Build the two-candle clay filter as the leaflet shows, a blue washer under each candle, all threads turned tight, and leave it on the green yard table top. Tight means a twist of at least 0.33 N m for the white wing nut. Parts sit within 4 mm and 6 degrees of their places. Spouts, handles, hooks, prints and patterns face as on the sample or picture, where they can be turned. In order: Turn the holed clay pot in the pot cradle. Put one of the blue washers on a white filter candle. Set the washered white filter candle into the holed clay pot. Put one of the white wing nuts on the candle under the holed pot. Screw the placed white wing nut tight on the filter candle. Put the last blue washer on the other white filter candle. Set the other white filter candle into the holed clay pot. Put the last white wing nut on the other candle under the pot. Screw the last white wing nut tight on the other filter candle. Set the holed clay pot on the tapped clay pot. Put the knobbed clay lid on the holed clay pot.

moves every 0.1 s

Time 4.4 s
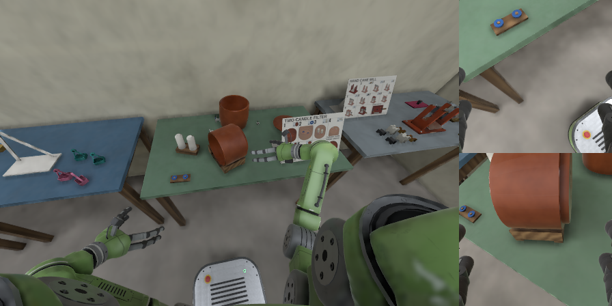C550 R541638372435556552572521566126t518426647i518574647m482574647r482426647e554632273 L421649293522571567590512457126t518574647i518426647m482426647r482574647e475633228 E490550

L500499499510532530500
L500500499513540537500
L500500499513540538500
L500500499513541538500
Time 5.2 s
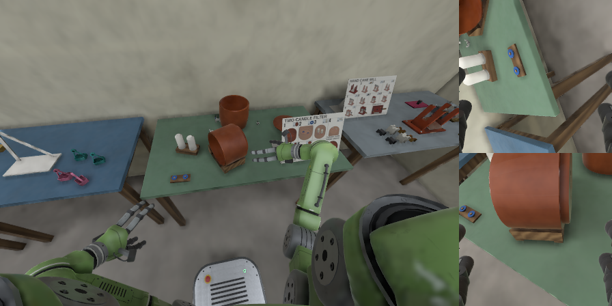C550 R541638372435556552572521566126t518426647i518574647m482574647r482426647e554632273 L421649293521571567464569438126t518574647i518426647m482426647r482574647e472641229 E490550

L500500499512541537500e498500500
L500499499513541538500e499499500
R500500499 L500499499512538535500e500500500
L500500499508524522500
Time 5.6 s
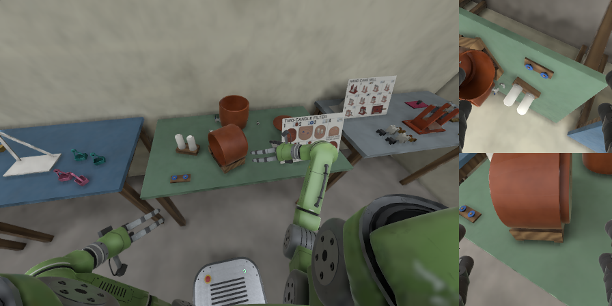C550 R541638372435556552572521566126t518426647i518574647m482574647r482426647e554632273 L421649293522571566410541486126t518574647i518426647m482426647r482574647e471641229 E490550

L500500499503509509500
hold
hold
hold
hold
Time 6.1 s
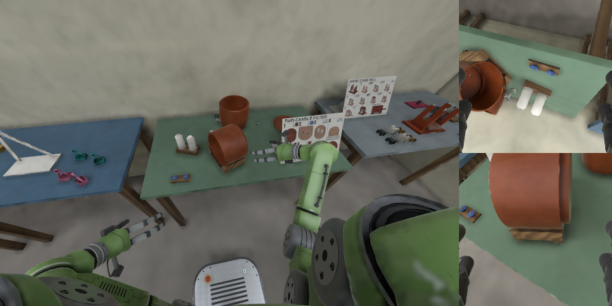C550 R541639372435556552572521566126t518426647i518574647m482574647r482426647e554632273 L421649293522571566406534495126t518574647i518426647m482426647r482574647e471641229 E490550

hold
R500498498 L499499498
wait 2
L500500499
hold
B503500500
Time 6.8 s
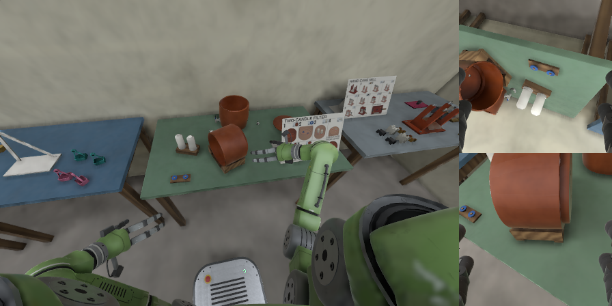C550 R541638372435556552572521566126t518426647i518574647m482574647r482426647e554632273 L421649293522571567406534495126t518574647i518426647m482426647r482574647e471641229 E490550

B513502499
B526504498
B539505497
B548506496
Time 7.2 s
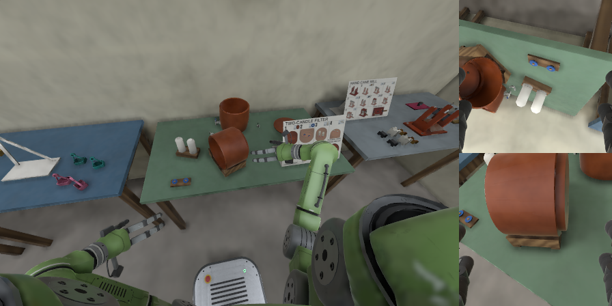C549 R541638373435555553572521566126t518426647i518574647m482574647r482426647e553632276 L421649294522571567406534495126t518574647i518426647m482426647r482574647e470641232 E490550

B553507496
B551507496
B545505497
B536504497
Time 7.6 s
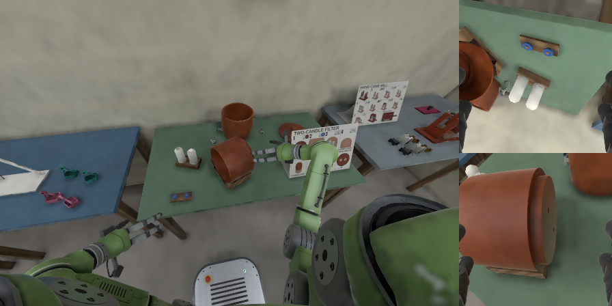C550 R541639371436556552572522566126t518426647i518574647m482574647r482426647e555632270 L421650292522572566406534494126t518574647i518426647m482426647r482574647e472641227 E490550

B524503498
B510502499
hold
hold
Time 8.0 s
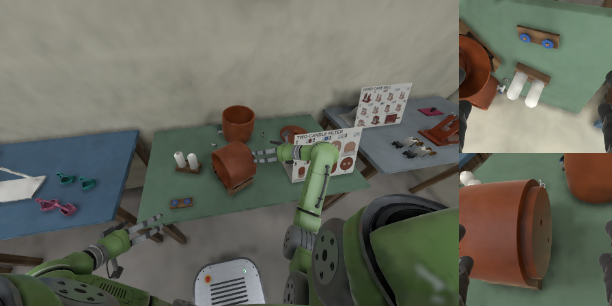C550 R541638370435556552572521566126t518426647i518574647m482574647r482426647e554632271 L421649291522571566406534495126t518574647i518426647m482426647r482574647e472641228 E490550

hold
hold
hold
hold
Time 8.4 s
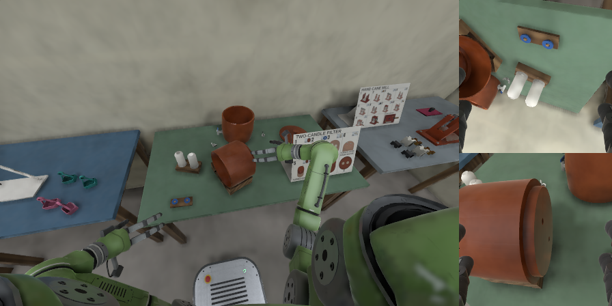C550 R541638372435556552572521566126t518426647i518574647m482574647r482426647e554632273 L421649293522571567406534495126t518574647i518426647m482426647r482574647e471641230 E490550

hold
hold
hold
R502498498500500499500 L505499509500504500500
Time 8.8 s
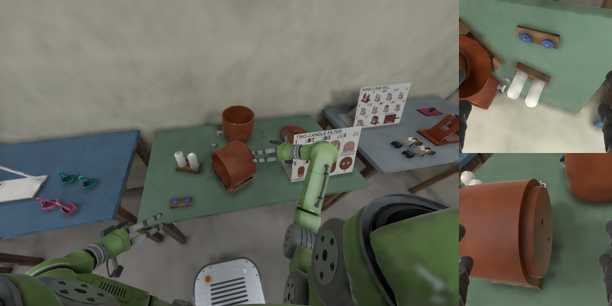C550 R541638371435556552572521566126t518426647i518574647m482574647r482426647e554632273 L421649293522571567406534495126t518574647i518426647m482426647r482574647e471641229 E490550

R504498499 L511498522499508501500e482502493
R505497500499501498500 L518497534498512501500e472503494
R506497499499502497500 L524496541498515502500e466504501
R507496498499502496500 L529495544498516503500
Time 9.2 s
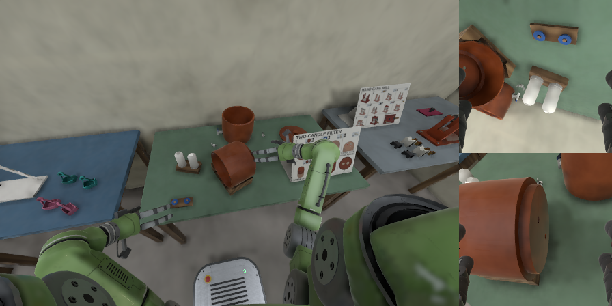C550 R543638371438558552573520565126t518426647i518574647m482574647r482426647e554631273 L428649305531574560406532509126t518574647i518426647m482426647r482574647e461643228 E490550

R508496498499501497500 L532495544498516504500
R508496498499501497500 L534495543499515505500
R508496498499502497500 L536494543499514505500
R508496498499502496500 L537494542499514506500
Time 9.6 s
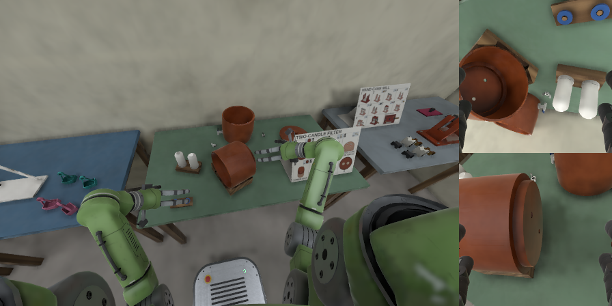C550 R547637371442562553576517563126t518426647i518574647m482574647r482426647e555630274 L442647323538578550408527528126t518574647i518426647m482426647r482574647e449644238 E490550

R507496498499501497500 L538494541499513506500
R507496497499501497500 L538495540499513506500
R507497497499501497500 L539495539500512506500
R507496497499501497500 L540494539500512507500
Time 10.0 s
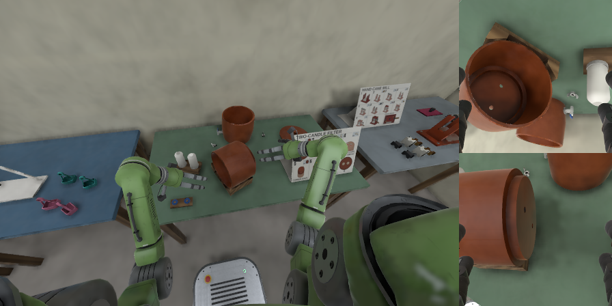C550 R550636370446565553578515561126t518426647i518574647m482574647r482426647e556629274 L458646340539582541413519545126t518574647i518426647m482426647r482574647e446641255 E490550

R507496498499502497500 L541493538499512507500
R507496498499502497500 L541492537499512508500
R507496497499501497500 L541492537498511508500
R507496497500501496500 L542492536497511509500
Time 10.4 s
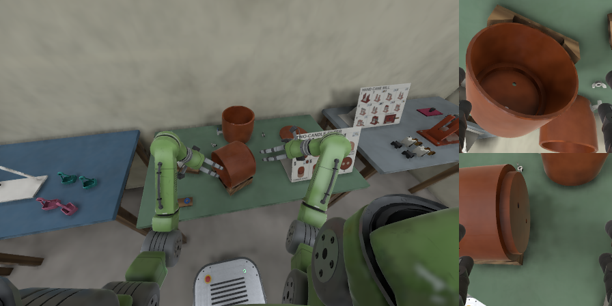C550 R553634370449568553579513560126t518426647i518574647m482574647r482426647e556628274 L474644354536587534419512557126t518574647i518426647m482426647r482574647e451634274 E490550

R507496497500502496500 L542491535497512510500
R507496497499502497500 L540492532496512512500
R507497497499502497500 L537495529494512513500
R507497497499501497500 L534498524493511513500
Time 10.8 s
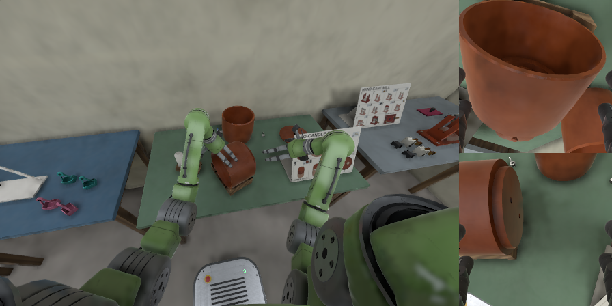C550 R556633369455571554582509557126t518426647i518574647m482574647r482426647e556627274 L492641370525595520430504571126t518574647i518426647m482426647r482574647e462621292 E490550

R506496496499501497500 L529500519493511514500
R505496496499501497500 L524501513492510514500
R504497496499501497500 L519501508492510513500
R503497497500501498500 L513500503493508511500
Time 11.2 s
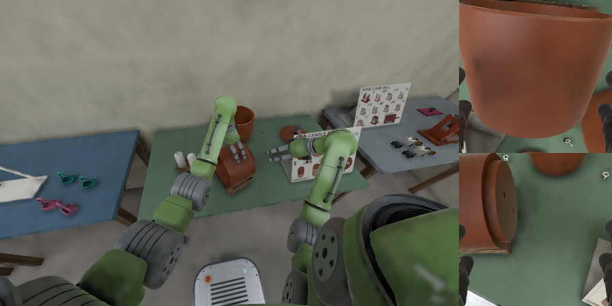C550 R559632368458573553583506556126t518426647i518574647m482574647r482426647e556626274 L502642376510599506440501580126t518574647i518426647m482426647r482574647e473605304 E490550

R501497497500501499500 L508500500496506508500
R500498498 L504500499498503504500
hold
hold
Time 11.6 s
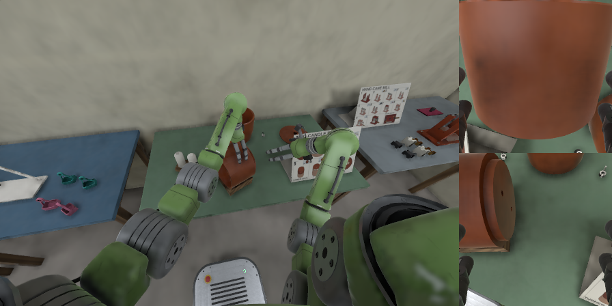C550 R559632367460574554583505555126t518426647i518574647m482574647r482426647e556626274 L505642376500600500446500584126t518574647i518426647m482426647r482574647e477599307 E490550

hold
hold
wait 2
L498498498
hold
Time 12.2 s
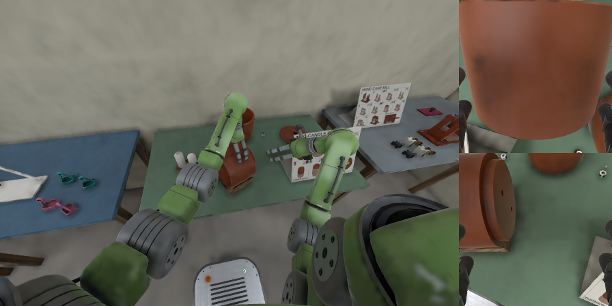C550 R560632367460574554583505555126t518426647i518574647m482574647r482426647e556626274 L505642376501600500446500584126t518574647i518426647m482426647r482574647e477599307 E490550

hold
hold
Lt500502499i500498499m500498499r500502499
Lt500509496i500491496m500491496r500509496
Lt500518488i500481489m500481489r500519489
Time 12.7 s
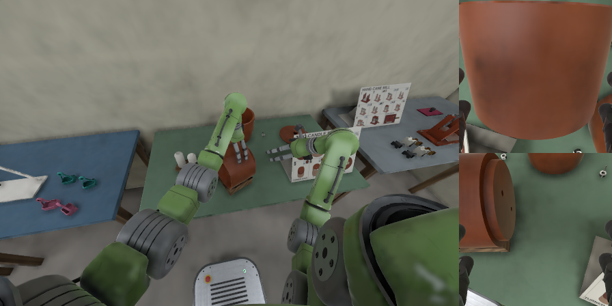C550 R560632367460574554583505555126t518426647i518574647m482574647r482426647e556626274 L505642376501600500446500584126t518575646i518425646m482425646r482575646e477599307 E490550

Lt500523484i500476485m500476485r500524485
Lt500520485i500480486m500480486r500520486
Lt500511490
Lt500503496
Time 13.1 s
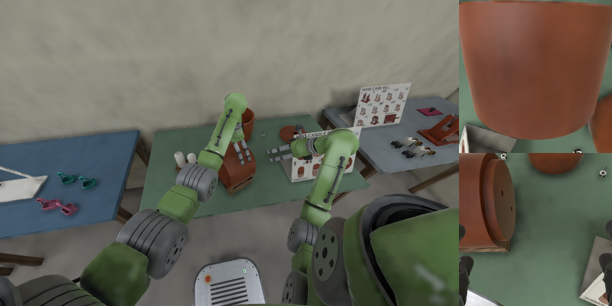C550 R560632367460574554583505555126t518426647i518574647m482574647r482426647e556626274 L505642376501600500446500584126t518601628i518400631m482400631r482600631e477599307 E490550

Li500498498m500498498r500502498
hold
L499504498
L500512498500500501500
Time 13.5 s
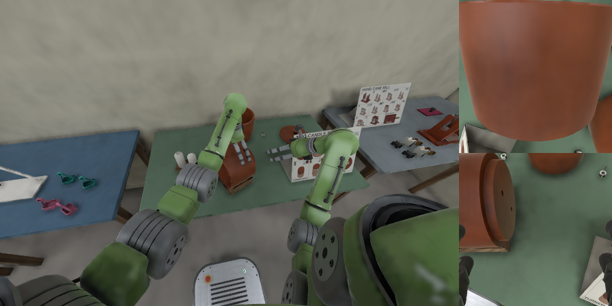C550 R560632367460574554583505555126t518426647i518574647m482574647r482426647e556626274 L505644376500600500446500584126t518601627i518398629m482398629r482602629e477599307 E490550

L500520498
L500524498
L499525498
L499522498
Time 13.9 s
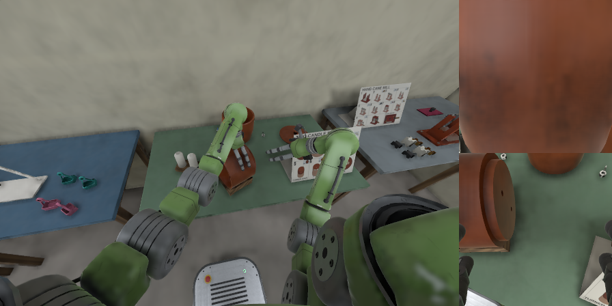C550 R559632367460574554583505555126t518426647i518574647m482574647r482426647e556626274 L505654376499600500446500584126t518601627i518398629m482398629r482602629e477603305 E490550

L499515498
L499509498
L499504498
hold
